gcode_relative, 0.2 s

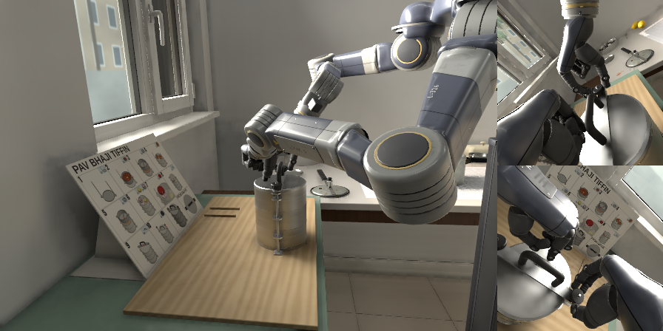R 433 -79 188, 0 1 -100, 100 0 0, 20, tips 11 28 124, 25 62 125, 6 63 126, -10 43 56, -22 42 51. L 472 3 179, 10 -34 -94, -25 90 -35, 0, tips 21 -44 80, 17 -51 125, 6 -43 74, -10 -40 66, -22 -39 60. Base. Camera 354 830 429, 18 -95 -25, -98 -18 -5

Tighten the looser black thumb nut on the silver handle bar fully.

T1 G91 G1 X0.0 Y0.0 Z0.0 A0.0 B0.0 C0.0 S25.2
T1 M100 (thumb) 0.1 -4.2 0.4
T1 M100 (index) 0.4 2.9 0.3
T1 M100 (middle) 0.1 3.8 0.4
